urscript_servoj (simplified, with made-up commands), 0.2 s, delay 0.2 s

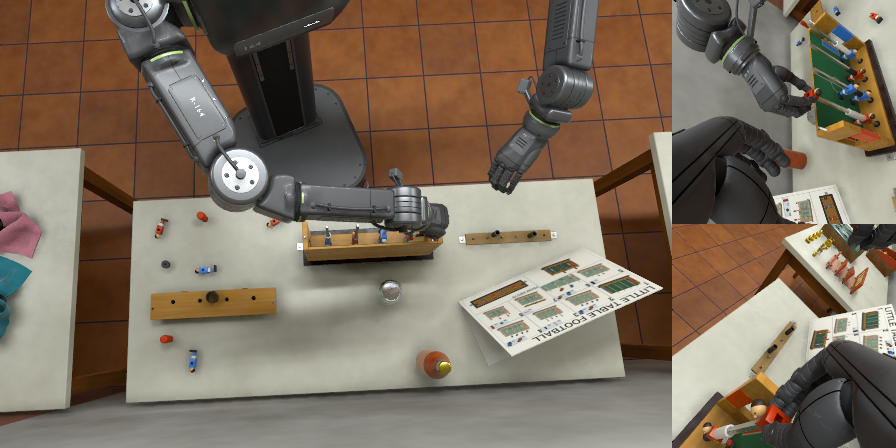R joints 79 -1 -103 65 88 -46 -5, 511 144 894, -5 -15 -99, 31 94 -16, 9, tips 12 27 105, 17 48 106, 3 49 106, -11 45 102, -23 44 92. L joints 103 77 -118 105 113 -38 -68, 502 320 989, 33 9 -94, -26 97 0, 50, tips 12 -8 104, 17 -71 105, 4 -71 105, -10 -71 102, -23 -73 92. Torso joints 773. Base. Camera 658 -115 1946, -20 8 -98, 39 92 0
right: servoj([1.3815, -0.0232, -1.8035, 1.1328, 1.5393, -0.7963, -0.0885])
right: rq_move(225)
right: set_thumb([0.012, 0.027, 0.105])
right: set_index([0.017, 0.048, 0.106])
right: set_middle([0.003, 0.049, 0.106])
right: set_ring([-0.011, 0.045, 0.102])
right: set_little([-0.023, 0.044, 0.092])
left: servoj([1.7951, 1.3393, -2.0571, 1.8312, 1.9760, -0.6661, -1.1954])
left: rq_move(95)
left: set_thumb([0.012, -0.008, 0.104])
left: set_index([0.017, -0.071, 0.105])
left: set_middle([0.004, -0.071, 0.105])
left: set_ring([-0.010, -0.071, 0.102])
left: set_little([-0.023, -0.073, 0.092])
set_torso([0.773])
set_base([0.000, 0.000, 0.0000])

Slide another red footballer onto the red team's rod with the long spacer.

right: servoj([1.3301, -0.0240, -1.7530, 1.1133, 1.4812, -0.8200, -0.1026])
right: rq_move(255)
right: set_thumb([0.010, 0.046, 0.098])
right: set_index([0.017, 0.034, 0.101])
right: set_middle([0.004, 0.046, 0.104])
right: set_ring([-0.010, 0.041, 0.100])
left: servoj([1.7940, 1.3388, -2.0576, 1.8311, 1.9759, -0.6645, -1.1958])
left: rq_move(94)
left: set_thumb([0.013, -0.007, 0.104])
left: set_little([-0.023, -0.072, 0.092])
